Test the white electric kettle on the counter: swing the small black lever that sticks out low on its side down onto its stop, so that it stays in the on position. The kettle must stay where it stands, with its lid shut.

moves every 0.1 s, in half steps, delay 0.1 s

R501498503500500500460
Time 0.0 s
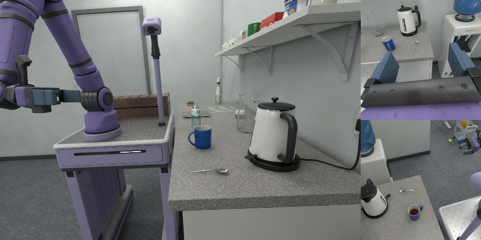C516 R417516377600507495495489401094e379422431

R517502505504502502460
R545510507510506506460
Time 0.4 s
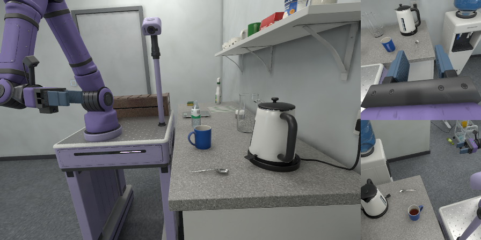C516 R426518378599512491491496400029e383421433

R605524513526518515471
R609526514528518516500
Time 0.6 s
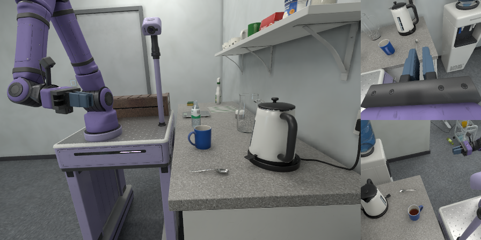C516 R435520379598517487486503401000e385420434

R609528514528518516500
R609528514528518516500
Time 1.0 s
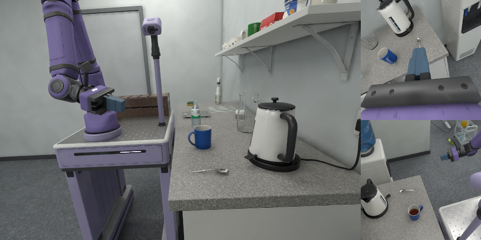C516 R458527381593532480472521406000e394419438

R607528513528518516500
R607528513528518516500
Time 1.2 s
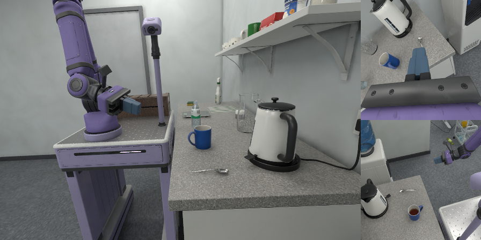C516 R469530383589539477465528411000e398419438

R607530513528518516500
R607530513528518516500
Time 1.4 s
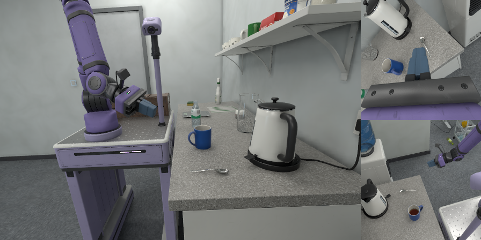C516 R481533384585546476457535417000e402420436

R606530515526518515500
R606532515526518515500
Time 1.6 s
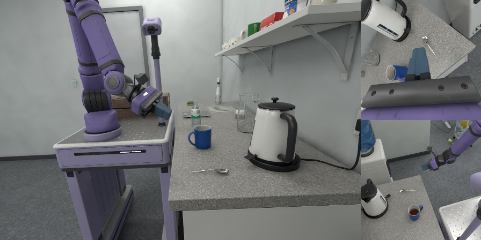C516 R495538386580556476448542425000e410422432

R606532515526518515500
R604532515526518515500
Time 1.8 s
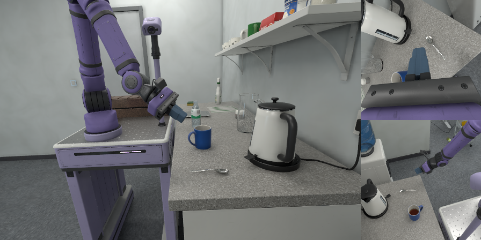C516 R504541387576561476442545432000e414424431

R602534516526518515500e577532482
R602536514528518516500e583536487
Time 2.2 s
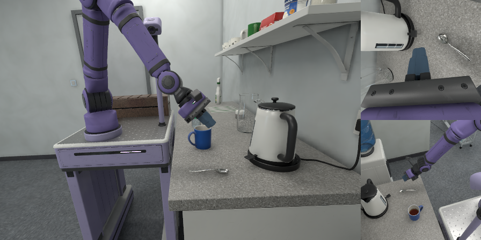C516 R529550390563575482427550453000e434433424

R589542510524516514500
R575542507521516511500
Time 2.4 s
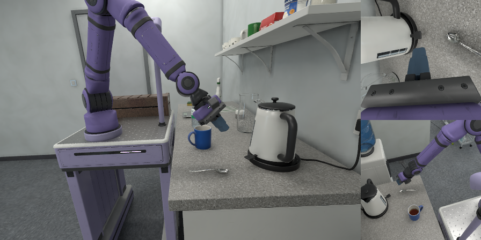C516 R537554391559579485423549460000e438436421

R559538505518512509500
R539530505512508507500
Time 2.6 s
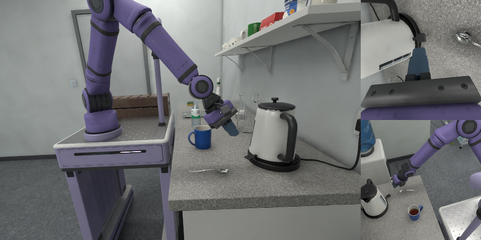C516 R545559391555583488419549468000e443443415

R519518501507506503500
hold
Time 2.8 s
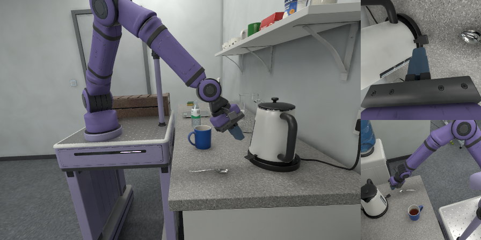C516 R549562391552585490417548472000e447448412

hold
R497498501
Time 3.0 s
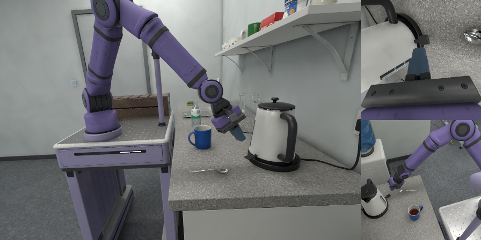C516 R549562391552585490417548473000e447449411

hold
hold
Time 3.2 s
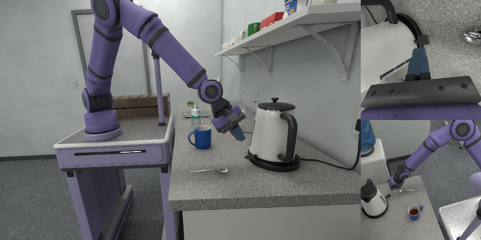C516 R549562391552585490417548473000e448449411

R497496503
hold
R499496502
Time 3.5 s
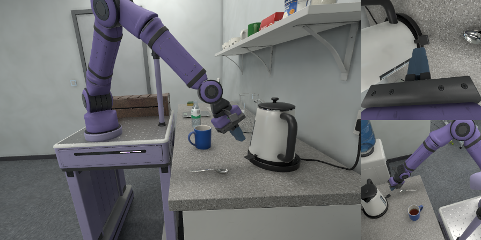C516 R549562391552585490417548473000e447449411

hold
hold
R512508498
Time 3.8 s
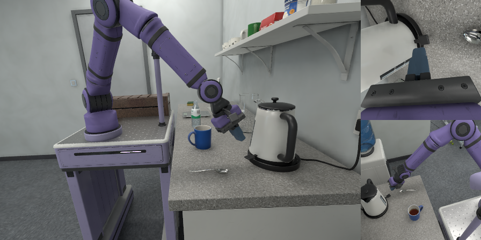C516 R549562391552585490417548473000e447449411

R526522495
R535534493
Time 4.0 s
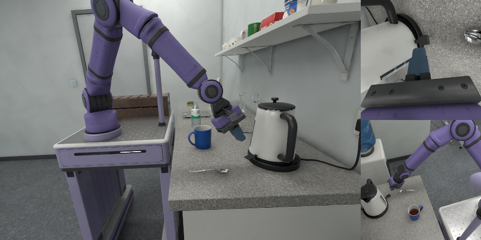C516 R551564391552585490417548473000e450451410

R540540493
R533542492
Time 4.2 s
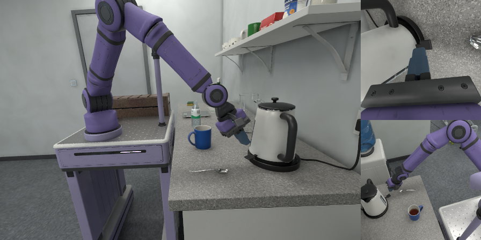C516 R554567390552585490417548473000e452453409

R524542495
R513536499
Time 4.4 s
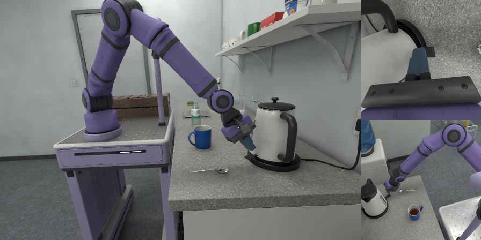C516 R558572389552585490417548473000e456458408

R504530500
R501520503
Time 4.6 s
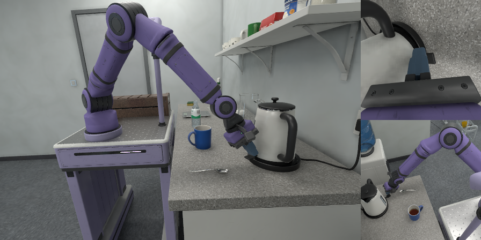C516 R560577388552585490417548473000e460462408

R499518502
R499514502
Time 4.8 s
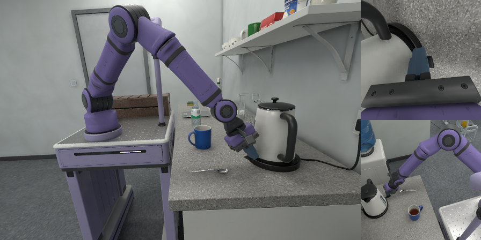C516 R560579388552585490417548473000e461463408

R499514502
hold
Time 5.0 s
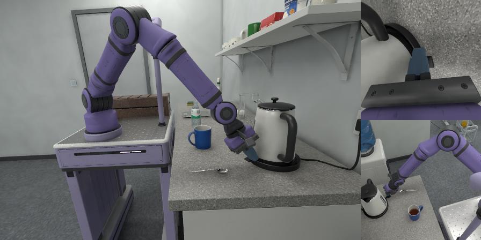C516 R560581388552585490417548473000e462464408

hold
hold
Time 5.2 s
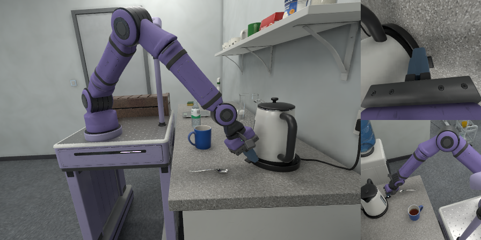C516 R560581388552585490417548473000e462464408

R492480503
R482458506
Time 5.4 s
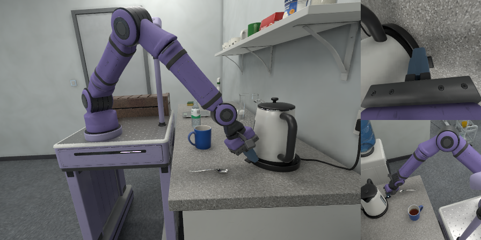C516 R560581388552585490417548473000e462464408

R471434508
R462422508500500500540
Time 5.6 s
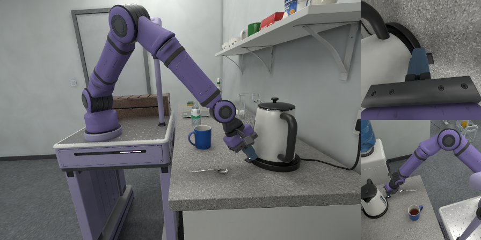C516 R559577389552585490417548473000e459461408

R454416512500500500540
R450416512500500500540
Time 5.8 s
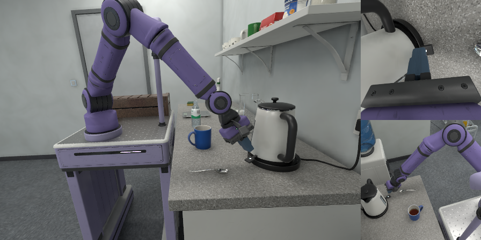C516 R555569389552585490417548473008e453455409

R452422511500498500540
R458434509500498500540
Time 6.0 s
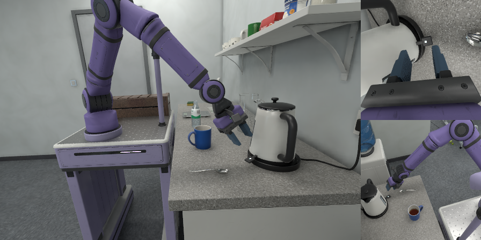C516 R549560391553584490417549473048e446448410

R467450508500500500525
R475466507
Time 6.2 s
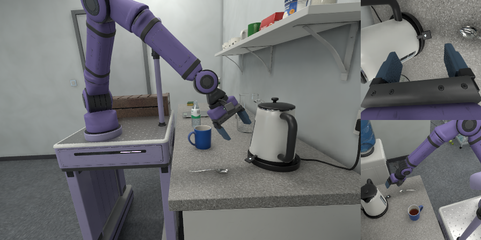C516 R544552391553584490417549472094e437442411

R487482505
hold
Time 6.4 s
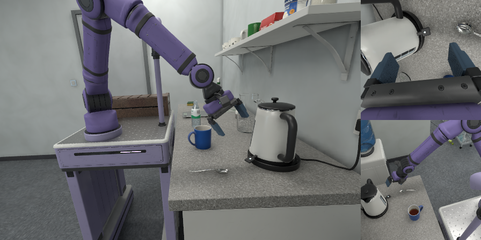C516 R542549392553584490417549472094e436441412

hold
hold
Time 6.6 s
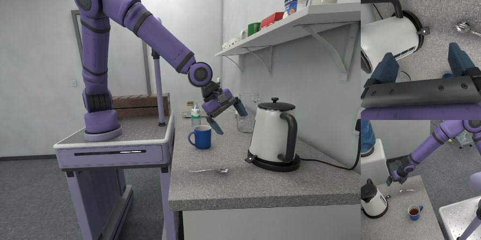C516 R542549392553584490417549473094e435441412

hold
hold
R501496503
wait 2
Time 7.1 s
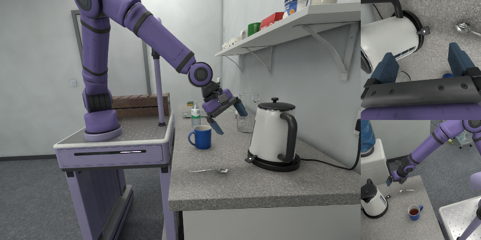C516 R542548392553584490417549473094e435441412

hold
hold
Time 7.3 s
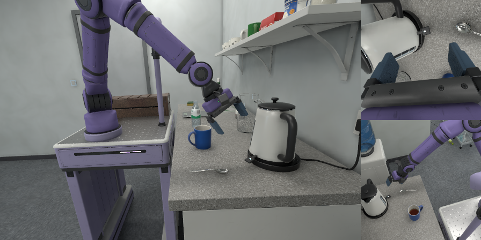C516 R542548392553584490417549473094e435441412

hold
hold
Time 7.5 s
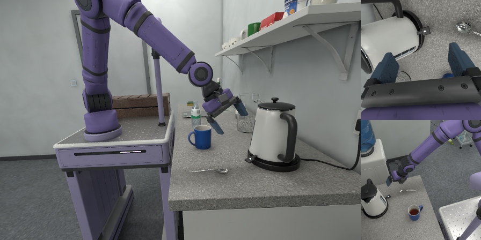C516 R542548392553584490417549473094e435441412

hold
hold
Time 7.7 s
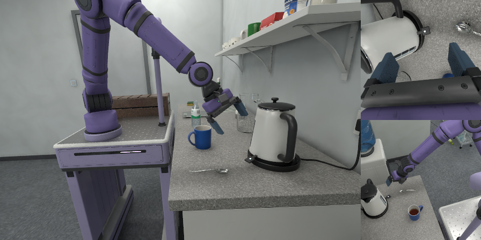C516 R542548392553584490417549473094e435441412

hold
hold
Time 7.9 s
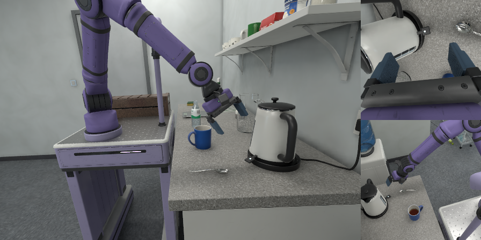C516 R542548392553584490417549473094e435441412

done
